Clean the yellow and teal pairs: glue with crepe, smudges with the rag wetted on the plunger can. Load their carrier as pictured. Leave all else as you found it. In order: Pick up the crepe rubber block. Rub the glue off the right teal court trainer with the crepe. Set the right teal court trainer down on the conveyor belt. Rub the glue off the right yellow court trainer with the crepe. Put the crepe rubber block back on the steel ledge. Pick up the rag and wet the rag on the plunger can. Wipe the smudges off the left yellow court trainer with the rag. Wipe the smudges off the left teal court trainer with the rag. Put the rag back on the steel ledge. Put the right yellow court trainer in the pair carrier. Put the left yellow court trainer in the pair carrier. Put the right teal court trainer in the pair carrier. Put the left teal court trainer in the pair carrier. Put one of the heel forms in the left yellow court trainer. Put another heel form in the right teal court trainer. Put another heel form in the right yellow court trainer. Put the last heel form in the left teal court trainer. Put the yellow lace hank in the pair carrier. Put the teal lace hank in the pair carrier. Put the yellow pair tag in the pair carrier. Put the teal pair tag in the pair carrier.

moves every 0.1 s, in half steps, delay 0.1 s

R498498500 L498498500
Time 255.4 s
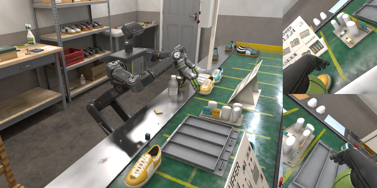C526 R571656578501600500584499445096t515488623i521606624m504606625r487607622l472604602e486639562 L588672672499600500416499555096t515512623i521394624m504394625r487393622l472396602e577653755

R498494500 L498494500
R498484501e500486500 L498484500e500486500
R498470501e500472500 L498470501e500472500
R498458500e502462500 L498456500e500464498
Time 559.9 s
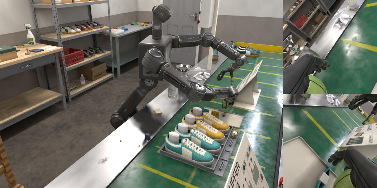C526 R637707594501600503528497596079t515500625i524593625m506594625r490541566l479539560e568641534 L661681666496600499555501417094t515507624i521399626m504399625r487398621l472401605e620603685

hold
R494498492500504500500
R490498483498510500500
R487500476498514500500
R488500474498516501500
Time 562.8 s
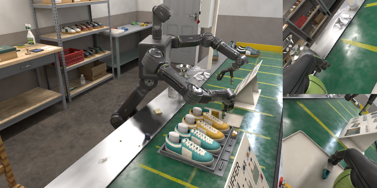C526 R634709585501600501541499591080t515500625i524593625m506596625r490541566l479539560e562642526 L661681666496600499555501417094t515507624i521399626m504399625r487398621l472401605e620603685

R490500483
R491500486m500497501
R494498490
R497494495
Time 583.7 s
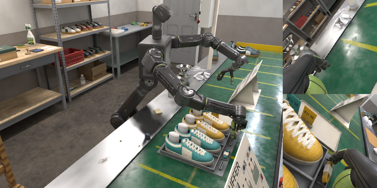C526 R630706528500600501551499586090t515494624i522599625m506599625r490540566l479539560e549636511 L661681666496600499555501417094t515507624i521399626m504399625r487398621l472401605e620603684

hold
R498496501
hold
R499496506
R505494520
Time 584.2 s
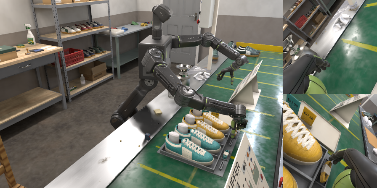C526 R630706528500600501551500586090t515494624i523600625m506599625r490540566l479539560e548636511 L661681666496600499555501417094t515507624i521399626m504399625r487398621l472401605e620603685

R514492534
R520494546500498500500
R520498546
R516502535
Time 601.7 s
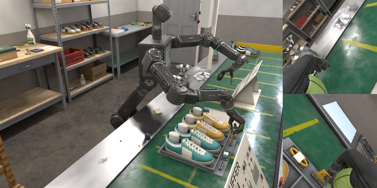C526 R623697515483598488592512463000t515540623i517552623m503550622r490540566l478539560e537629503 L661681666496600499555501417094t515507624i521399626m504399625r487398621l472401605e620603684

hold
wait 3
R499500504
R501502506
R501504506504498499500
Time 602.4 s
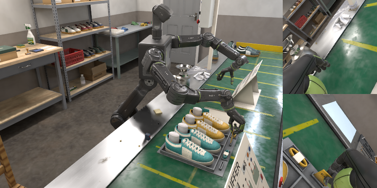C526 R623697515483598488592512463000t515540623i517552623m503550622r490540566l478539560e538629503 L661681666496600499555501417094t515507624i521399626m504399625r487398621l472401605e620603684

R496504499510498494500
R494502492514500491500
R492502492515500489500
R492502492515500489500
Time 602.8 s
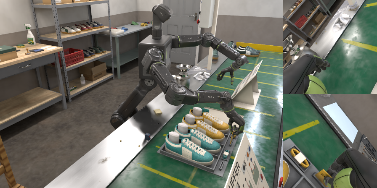C526 R623698515487599496593511464000t515540624i517553623m503550622r490540566l478539560e533629502 L661681666496600499555501416094t515507624i521399626m504399625r487398621l472401605e620603684

R492504492514500491500
R494504492513500491500
R496502493508500494500
R497504497
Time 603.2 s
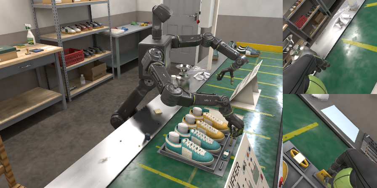C526 R622700513494600506594508466000t515540624i517553623m503550622r490540566l478539560e529630500 L661681666496600499555501417094t515507624i521399626m504399625r487398621l472401605e620603684

hold
hold
Rt501505499i502497500m501500500
Rt500502500i501499500
R498496501t500499500i499500500m499500500
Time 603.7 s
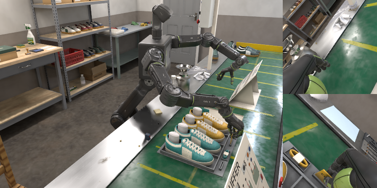C526 R622700513494600506594508466000t515539624i518553624m504551622r490540566l478539560e529630500 L661681666496600499555501417094t515507624i521399626m504399625r487398621l472401605e620603684

Rt500499499i498502499m499502500
Rt500497499i498504500m499504500
R498492501t500492500i500510501m500509502
R498470501i503510501m501509502
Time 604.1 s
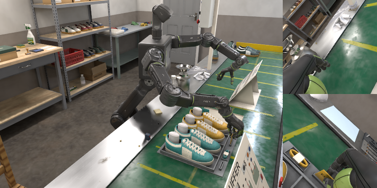C526 R621700513494600506594508466004t515536624i516557624m503554622r490540566l478539560e529629500 L661681666496600499555501417094t515507624i521399626m504399625r487398621l472401605e620603684

R499444506i505505501m501507502
R495426521500490500500m502504501e496470491
R488420540500478500500i504500501m502503501e494466490
R483430553498470500500m502502501
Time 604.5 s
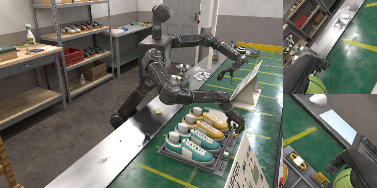C526 R621688516494600506595508470019t515529624i521564625m504563625r490540566l478539560e527624498 L661681666496600499555501417094t515507624i521399626m504399625r487398621l472401605e620603684

R483444562498466500500
R483452562498464500500i501500500
R483454564500464500500
R483458564500464500500
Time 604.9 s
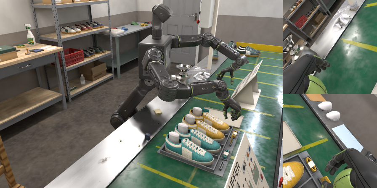C526 R617677528493600503600507495020t515529624i523564625m506564625r490540566l478539560e526620497 L661681666496600499555501417094t515507624i521399626m504399625r487398621l472401605e620603684

R483464564500466498500
R483470564500466498500
R483476562500464500500
R483484564500464500500
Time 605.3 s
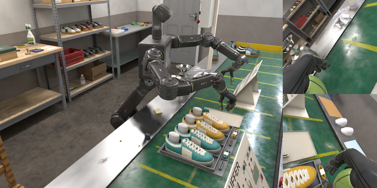C526 R614670541493600501598506521020t515529624i524564625m506564625r490540566l478539560e527619498 L661681666496600499555501417094t515507624i521399626m504399625r487398621l472401605e620603684

R483492564499464498500
R481502561499466498500e517500504
R481510561500466498500
R483516562500466498500
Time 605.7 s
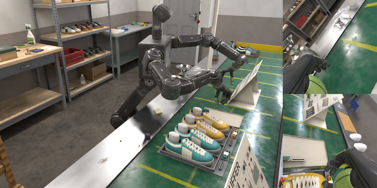C526 R610669554494600498589506546020t515529624i524564625m506564625r490540566l478539560e531620499 L661681666496600499555501417094t515507624i521399626m504399625r487398621l472401605e620603684

R481526561500466500500
R481534563500464498500
R483540564500464498500
R483544562500466498500
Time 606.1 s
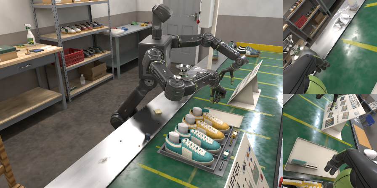C526 R607676567496600497573505568020t515529624i524564625m506564625r490540566l478539560e536624501 L661681666496600499555501416094t515507624i521399626m504399625r487398621l472401605e620603684

R482546559500466498500
R482544559500466498500
R484542558500468498500
R487534546500474498500
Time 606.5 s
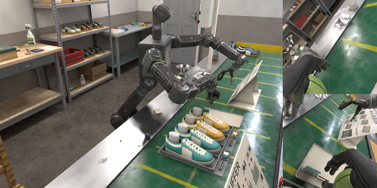C526 R603686580497600497554504584020t515529624i524564625m506564625r490540566l478539560e543631506 L661681666496600499555501417094t515507624i521399626m504399625r487398621l472401605e620603684

R490524533500480498500
R493512519
hold
hold
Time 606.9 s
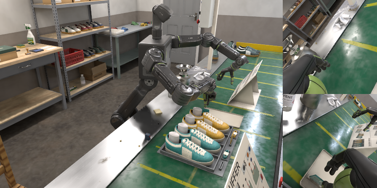C526 R602691586499600496543504590020t515529624i524564625m506564625r490540566l478539560e545633508 L661681666496600499555501417094t515507624i521399626m504399625r487398621l472401605e620603684

hold
R498498500
R498500500
R497506497502506500500
R497516495504510499500
R497526495505510497500e488508497
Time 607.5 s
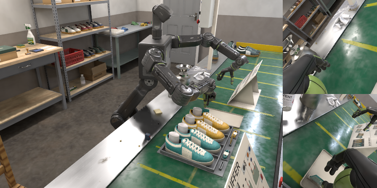C526 R602692586498600498546503589020t515529624i524564625m506564625r490540566l478539560e544634508 L661681666496600499555501417094t515507624i521399626m504399625r487398621l472401605e620603684

R499534498504510499500
R498534500
R498530501
R500518502
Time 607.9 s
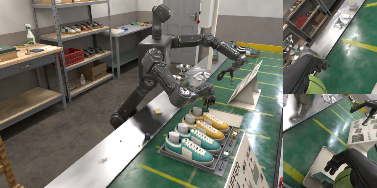C526 R601699585499600500551500586020t515529624i524564625m506564625r490540566l478539560e542637508 L661681666496600499555501417094t515507624i521399626m504399625r487398621l472401605e620603684

hold
hold
hold
Rt501516498i497490499m498488497
hold
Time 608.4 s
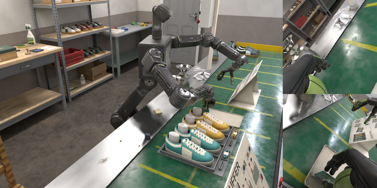C526 R602701586499600500551500586019t515529624i524564625m506564625r490540566l478539560e542637508 L661681666496600499555501417094t515507624i521399626m504399625r487398621l472401605e620603684

Ri498489498m499489497
Rt501507499i500493498m500493498
Rt501511498i499489496m501489496
Rt502516496i499486494m501487494
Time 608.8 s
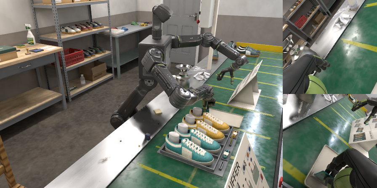C526 R602701586499600500551500586000t516540624i521554624m504554624r490540566l478539560e542637508 L661681666496600499555501417094t515507624i521399626m504399625r487398621l472401605e620603684

Rt502521493i499485493m501486492
Rt503525489i499484492m502485490
Rt503527486m501486490
Rt502527485m499486490
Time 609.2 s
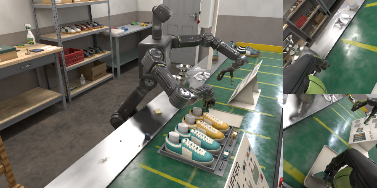C526 R602701586499600500551500586000t516539625i520552624m505551623r490540566l478539560e542637508 L661681666496600499555501417094t515507624i521399626m504399625r487398621l472401605e620603684

hold
hold
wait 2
R500496500
R500496498
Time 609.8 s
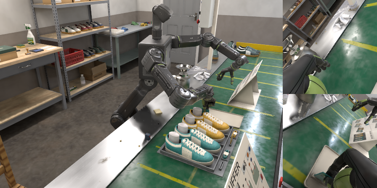C526 R602701586499600500550500586000t515539624i517550623m504551622r490540566l478539560e542637508 L661681666496600499555501417094t515507624i521399626m504399625r487398621l472401605e620603684

hold
hold
hold
R498478500
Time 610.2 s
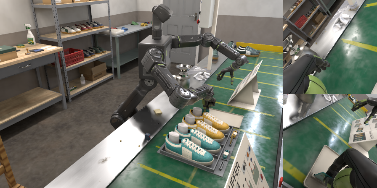C526 R602701585499600500550500586000t515539624i517550623m504551622r490540566l478539560e542637508 L661681666496600499555501417094t515507624i521399626m504399625r487398621l472401605e620603684

R498456501
R498434501
R496418499t505527487i502498500m500501501
R495408488500504498500i502497499
